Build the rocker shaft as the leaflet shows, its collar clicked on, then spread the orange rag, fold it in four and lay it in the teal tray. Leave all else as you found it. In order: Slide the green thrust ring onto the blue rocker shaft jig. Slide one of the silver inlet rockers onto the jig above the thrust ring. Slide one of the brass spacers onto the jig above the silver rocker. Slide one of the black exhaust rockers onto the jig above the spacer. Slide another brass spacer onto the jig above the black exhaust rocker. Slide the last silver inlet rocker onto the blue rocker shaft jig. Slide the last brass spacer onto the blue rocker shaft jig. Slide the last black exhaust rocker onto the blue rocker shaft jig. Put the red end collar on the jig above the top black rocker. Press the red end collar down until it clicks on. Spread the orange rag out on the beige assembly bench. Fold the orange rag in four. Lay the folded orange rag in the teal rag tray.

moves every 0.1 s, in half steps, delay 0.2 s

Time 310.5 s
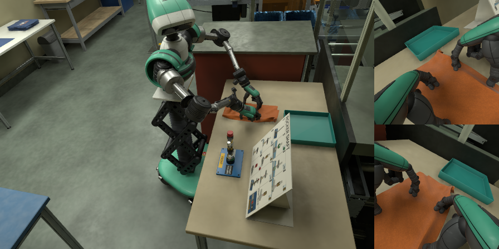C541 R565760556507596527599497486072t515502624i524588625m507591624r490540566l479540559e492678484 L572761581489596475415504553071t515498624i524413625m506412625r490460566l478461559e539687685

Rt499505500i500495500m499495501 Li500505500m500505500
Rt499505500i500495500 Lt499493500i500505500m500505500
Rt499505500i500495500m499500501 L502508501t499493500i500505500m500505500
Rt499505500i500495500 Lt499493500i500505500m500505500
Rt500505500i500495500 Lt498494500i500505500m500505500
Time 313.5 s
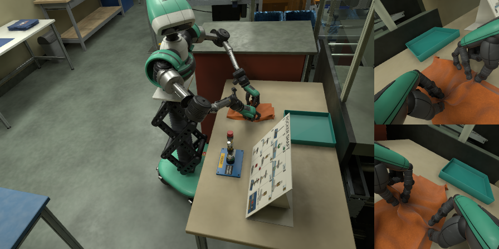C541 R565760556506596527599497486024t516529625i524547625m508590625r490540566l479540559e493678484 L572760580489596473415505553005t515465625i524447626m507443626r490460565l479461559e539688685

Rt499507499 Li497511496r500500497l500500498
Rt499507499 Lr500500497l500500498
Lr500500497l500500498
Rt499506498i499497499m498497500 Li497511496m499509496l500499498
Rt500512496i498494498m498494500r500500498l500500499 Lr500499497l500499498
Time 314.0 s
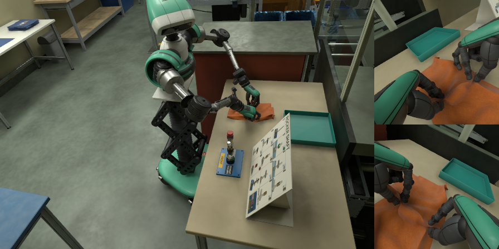C541 R565760556506596527599497486021t516533625i524548625m508589625r490540566l479540559e493678484 L572760580490596473415506553002t515463625i524448626m506445625r490460561l479460555e539687685

Rt501518494i497491497m498491500r500500497l500500497 Ll500499498
Rt501519493i496491496m498491500 Ll500499498
Rr500500497l501500498 Lr499499499
R495514496499500504500r500500497l501501498 Ll500499499
Rl500500498 Lr500498499
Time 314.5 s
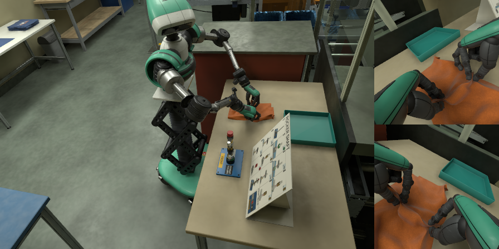C541 R565760557506596527599497486015t515535625i524547624m507584624r490540563l479540556e493678484 L573760580489596473415506553002t515464625i525449626m506445625r490459557l478459551e539687685

Rr500500497l500500498
Rl500500498
R495514493r500501497l500501498
R495514491l500501498
Rr499501498
Rl500501499
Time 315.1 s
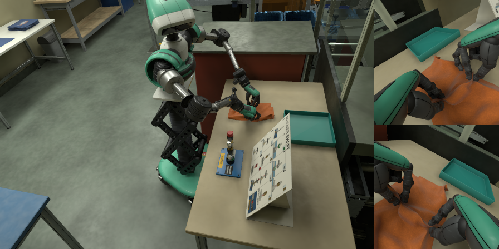C541 R565760557506596527599497487015t515535624i523547624m507583624r491540559l479540553e493678484 L573760580489596473415506553002t516464625i525449626m506445625r490457556l478458551e539687685

Rm499496500r499501499
hold
Rr500502499
hold
Lt501481493
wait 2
R495508493
R497504495
R498504496t503518494
hold
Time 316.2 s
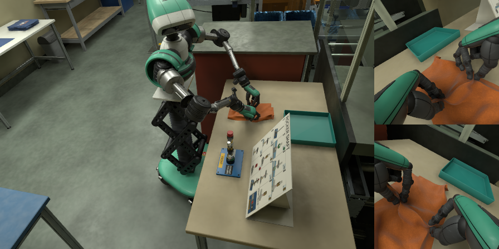C541 R565760556506596527599498487013t514536624i524547625m507581624r490543556l478542551e492678483 L573760580489596473415506553002t516464625i525449626m506445625r490457556l478458551e539687685

hold
Rt503518494m500498500
hold
hold
Rm500498500
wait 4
R500500497 L497506503
R500496497 L497502503e504492498
R500496497
Rt504517494m499499500
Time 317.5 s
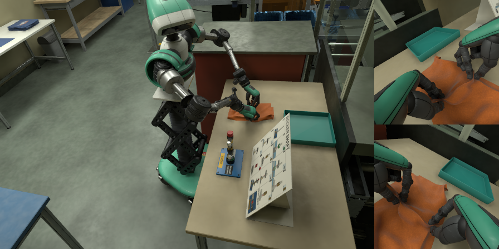C541 R564760556505596527599499486010t513538624i524548625m507578624r490543556l478542551e492677483 L572760580489596473415505553001t516464625i525449626m506445625r490457556l478458551e539687685

Li496511496
Rt504517494 L499504504
hold
Lt502481493
hold
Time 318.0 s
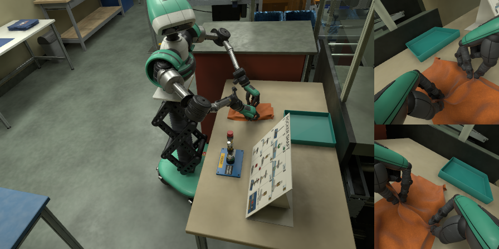C541 R564759556505596527599499486009t513539624i524549625m506577624r490543556l478542551e492677483 L572760580489596473415505553001t515463625i524449626m506446625r490457556l478458551e539686685

Rm500499500
hold
Rt504517494
hold
R501498498 L500502503
R501490498 L500494503
R500478500 L497484503
R498464499 L499468502
R498452499 L502454501
R500446500 L502444501
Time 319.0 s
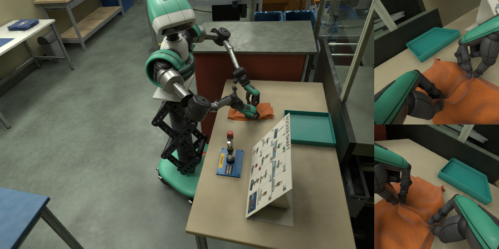C541 R565756556505596527599499486008t513540624i524549625m506576624r490543556l478542551e491675482 L572758580489596474415504553001t515463625i524449626m506447625r490457556l478458551e539685686

R500448500e498468493 L500446503
R500458500 L500458500
R500472500 L500474500
L502488501
Rt504514495i497491496m500501500
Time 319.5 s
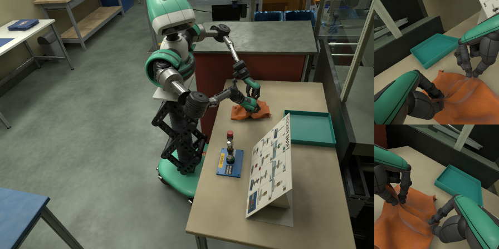C541 R564745556505596527599499486007t513540624i524549625m506576624r490543556l478542551e491669480 L572746580489596474415505553001t515463625i524449626m506447625r490457556l478458551e540680688

Rt504515494i496490496
Rt504516494i496489496m500499500
R500494500 L500494500
R501474498 L500474500
R501448498 L500448500
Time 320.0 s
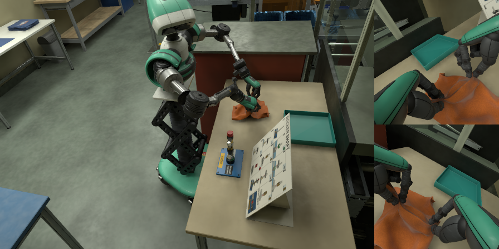C541 R565743556505596527599499486007t512541623i524550626m506576624r490543556l478542551e490669480 L572744580489596474415504553001t515463625i524449626m506447625r490457556l478458551e540680688

R503428500t504509497i497491496m500503500 L503428500e507464508
R507420498t504507498i497491497e493456492 L504420498
R510416498500500497500t504508497 L508416499
R513414497t504510496i495490496m500499500 L510414498500502497500
R513418497499502494500t503505498i496492497m500502500 L511414496498502496500
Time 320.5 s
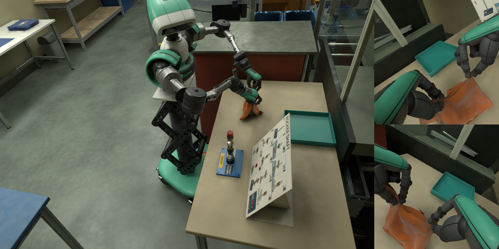C541 R566727555505596527599498486006t513543623i526551626m506578624r490543556l478542551e489662479 L573729580489596474415505553001t515463625i524449626m506447625r490457556l478458551e541673689

R515418497498502493500t503504499 L514414496497502495500
R518418497499500492500e494466498 L517416495497500495500
R521418496499500492500e496464502 L519418495497500495500e504470498
R522420495499500492500 L519418495497502495500e505468494
R522418495499500492500 L519414495495502493500e504468495
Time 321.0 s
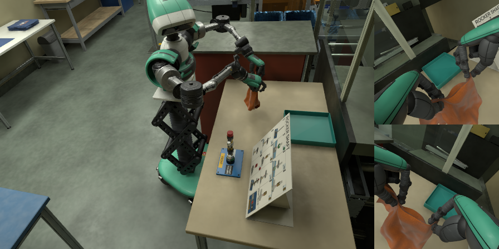C541 R570706554512596526599492485007t512543623i526551626m506580624r490543556l478542551e487653478 L577707579493596472416509553001t515463625i524449626m506447625r490457556l478458551e542666690

R519422495499502492500r500500501 L517418495497502495500e505476494
R515420497499502492500 L514418496497502495500e504476495
R513428497498500493500 L510426498497502495500e502472494
R507446498499500494500 L506444499497500495500
R503466500 L501466498
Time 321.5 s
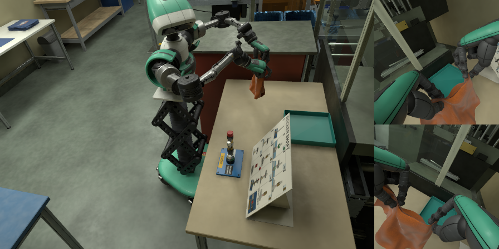C541 R575685553519595525598484484007t512543623i525551626m506580624r490543557l478542551e487646479 L582685578497595469417516554001t515463625i523449626m506447625r490457556l478458551e543658689

hold
hold
R500500500
hold
hold
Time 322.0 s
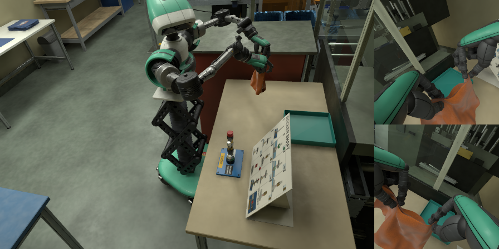C541 R576679553521595525597483484007t512543623i525550626m506580624r490543557l478542551e486644479 L582679577499595468417517554001t515463625i523449626m506447625r490457556l478458551e543655688

hold
hold
hold
hold
hold
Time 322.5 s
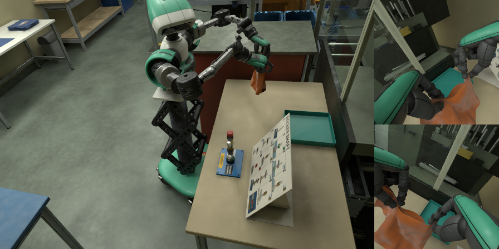C541 R576679553521595525597483484007t512543623i525550626m506580624r490543557l478542551e486644479 L582679577499595468417518554001t515463625i523449626m506447625r490457556l478458551e543655688

hold
hold
hold
hold
hold
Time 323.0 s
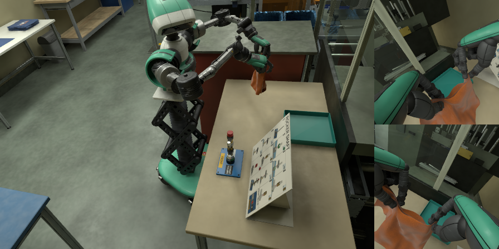C541 R576679553521595525597483484007t512543623i525550626m506580624r490543557l478542551e486644479 L582679577499595468417518554001t515463625i523449626m506447625r490457556l478458551e543655688

hold
hold
hold
hold
Rm500500501
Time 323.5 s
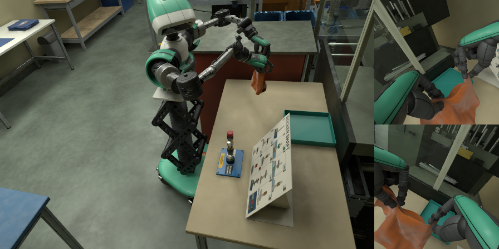C541 R576679553521595525597483484007t512543623i525550626m506580624r490543557l478542551e486644479 L582679577499595468417518554001t515463625i523449626m506447625r490457556l478458551e543655688

Rt503497501i499501500m500501501r500499501l500499501
Rt503480502i500518502m501503501r500498505l501499503
Rt503469501i500528501m501504500r500496506l501497506
Rt501472500i499525500r500499506l501498506
Ri498518498r500500504
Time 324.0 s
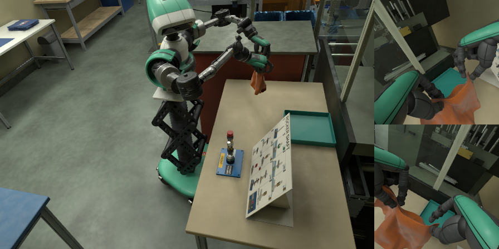C541 R576679553521595525597483484025t515531625i525561627m506582625r490541560l479541553e486644479 L582679577499595468417518554001t515463625i523449626m506447625r490457556l478458551e543655688

Rr500500502
Rr500500502l500500501
Rr500500501l500500501
hold
hold
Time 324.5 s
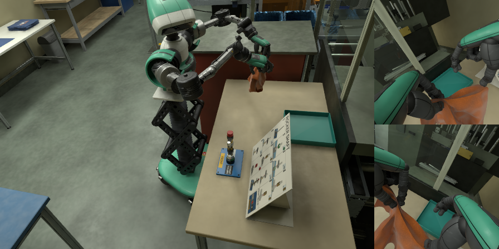C541 R576679553521595525597483484060t515509624i524584626m507584625r490540566l479539559e486644479 L582679577499595468417518554001t515463625i523449626m506447625r490457556l478458551e543655688

R500500500
hold
hold
hold
hold
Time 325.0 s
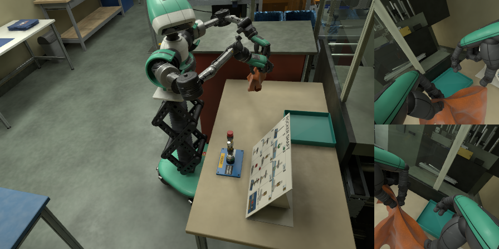C541 R576679553521595525597483484061t515509624i524585626m507584625r490540566l479539559e486644479 L582679577499595468417518554001t515463625i523449626m506447625r490457556l478458551e543655688

hold
hold
hold
hold
hold
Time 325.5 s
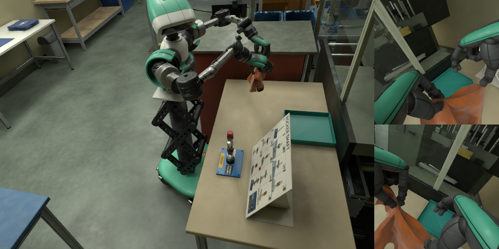C541 R576679553521595525597483484061t515509624i524585626m507584625r490540566l479539559e486644479 L582679577499595468417518554001t515463625i523449626m506447625r490457556l478458551e543655688

hold
hold
hold
hold
hold
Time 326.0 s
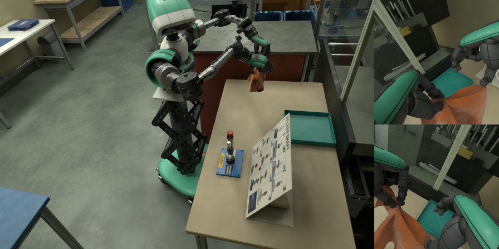C541 R576679553521595525597483484061t515509624i524585626m507584625r490540566l479539559e486644479 L582679577499595468417518554001t515463625i523449626m506447625r490457556l478458551e543655688

hold
hold
hold
hold
hold
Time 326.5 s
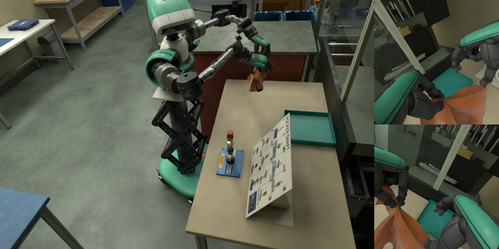C541 R576679553521595525597483484061t515509624i524585626m507584625r490540566l479539559e486644479 L582679577499595468417518554001t515463625i523449626m506447625r490457556l478458551e543655688

hold
hold
hold
hold
hold
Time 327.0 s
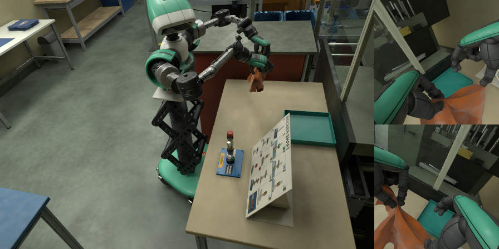C541 R576679553521595525597483484061t515509624i524585626m507584625r490540566l479539559e486644479 L582679577499595468417518554001t515463625i523449626m506447625r490457556l478458551e543655688

hold
hold
hold
hold
R489504494513502497500t500497500i500503500m500504500
R482510488525502495500t500491500i500509500m500509500
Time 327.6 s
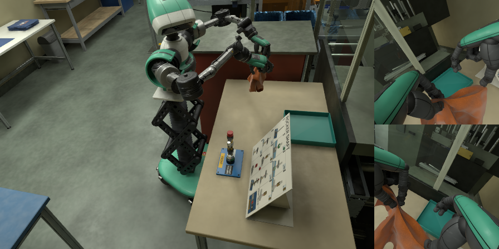C541 R576679553521595525597483484061t515509624i524585626m507584625r490540566l479539559e486644479 L582679577499595468417518554001t515463625i523449626m506447625r490457556l478458551e543655688

R474514484533504494500t500491500i500509500m500509500
R474514484533504494500
R476514485535504492500 L500498500
R477514484533504491500
R477514487532504492500
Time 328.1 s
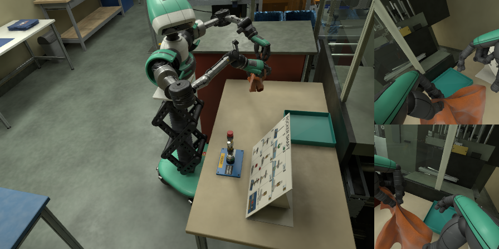C541 R572681551526587543596482478079t515500624i524594626m507594625r490540566l479539559e476650473 L582679577499595468417518554001t515463625i523449626m506447625r490457556l478458551e543655688

R479512488529502493500
R488508493
hold
R502500501500500500500
R502500501
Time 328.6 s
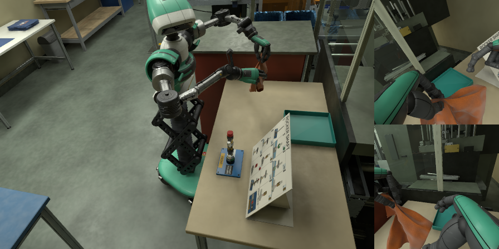C541 R567684548532571562594482471080t515499624i524594626m507594625r490540566l479539559e463657470 L582679577499595468417518554001t515463625i523449626m506447625r490457556l478458551e543655688

hold
hold
hold
hold
hold
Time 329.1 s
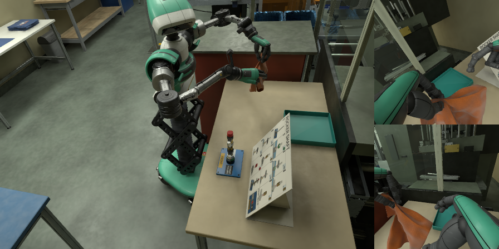C541 R567684548532571562594482471080t515499624i524594626m507594625r490540566l479539559e463657470 L583679578499595468417518554001t515463625i523449626m506447625r490457556l478458551e543655688

R497498500
hold
hold
hold
hold
